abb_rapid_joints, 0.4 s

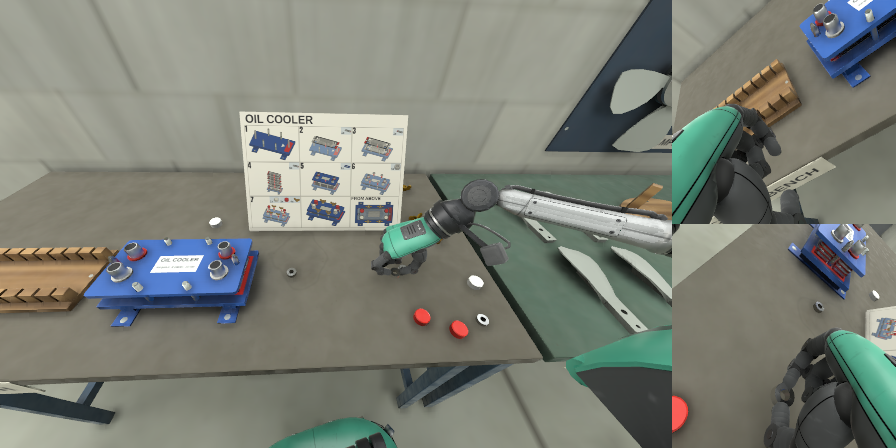R joints 62 86 -66 125 108 -55 -49, 372 -226 896, 0 -1 -100, 22 97 -1, 7, tips 18 31 106, 18 62 108, 6 44 64, -10 42 56, -21 41 52. L joints 69 136 -74 130 117 -38 -22, 299 465 978, 1 -1 -100, -99 16 -1, 21, tips 16 -21 107, 17 -72 108, 6 -43 75, -10 -40 66, -22 -39 60. Torso joints 240. Base. Head -15 36. Camera 140 -23 1297, 70 -21 -68, -26 -97 3
T_ROB_R: MoveAbsJ [61.9,86.0,-65.7,124.8,108.5,-55.1,-48.5], vmax, fine, tool0;
T_ROB_R: g_MoveTo 7.1;
T_ROB_R: Set_thumb [17.7,31.0,106.3];
T_ROB_R: Set_index [18.2,61.9,108.0];
T_ROB_R: Set_middle [6.3,44.3,63.6];
T_ROB_R: Set_ring [-10.2,41.6,56.5];
T_ROB_R: Set_little [-21.5,40.7,51.7];
T_ROB_L: MoveAbsJ [69.1,136.0,-73.7,130.3,117.2,-38.3,-22.3], vmax, fine, tool0;
T_ROB_L: g_MoveTo 21.5;
T_ROB_L: Set_thumb [16.3,-21.3,106.7];
T_ROB_L: Set_index [16.7,-72.3,107.7];
T_ROB_L: Set_middle [6.4,-43.2,74.5];
T_ROB_L: Set_ring [-9.9,-40.1,66.2];
T_ROB_L: Set_little [-21.5,-38.9,59.9];
Set_torso [240.2];
Set_base [0.0,0.0,0.0];
Set_head [-15.1,36.0];

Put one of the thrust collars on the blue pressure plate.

T_ROB_R: MoveAbsJ [77.0,64.7,-67.4,120.8,99.7,-64.1,-25.6], vmax, fine, tool0;
T_ROB_R: g_MoveTo 0.0;
T_ROB_R: Set_thumb [18.1,37.8,102.8];
T_ROB_R: Set_index [19.1,52.8,103.9];
T_ROB_R: Set_middle [6.3,45.2,62.7];
T_ROB_R: Set_ring [-10.3,42.7,55.8];
T_ROB_R: Set_little [-21.3,41.1,51.2];
T_ROB_L: MoveAbsJ [69.1,135.9,-73.8,130.3,117.2,-38.3,-22.3], vmax, fine, tool0;
T_ROB_L: g_MoveTo 21.2;
T_ROB_L: Set_thumb [16.3,-20.5,106.5];
T_ROB_L: Set_index [16.1,-72.3,107.7];
T_ROB_L: Set_middle [6.4,-43.0,74.1];
T_ROB_L: Set_ring [-9.9,-40.3,66.6];
T_ROB_L: Set_little [-21.1,-39.5,59.9];
Set_base [0.0,0.1,0.0];
